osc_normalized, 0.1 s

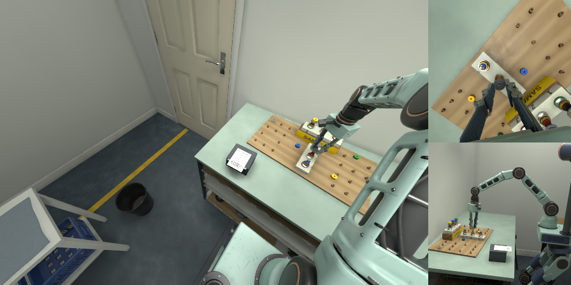R 612 29 115, 0 0 -100, 60 80 0, 28. Base. Camera -20 181 672, 50 38 -78, 61 -80 0

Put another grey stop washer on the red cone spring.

[0.000, 0.000, -0.012, 0.000, 0.000, 0.000, 0.66, 0.000, 0.000, 0.000]
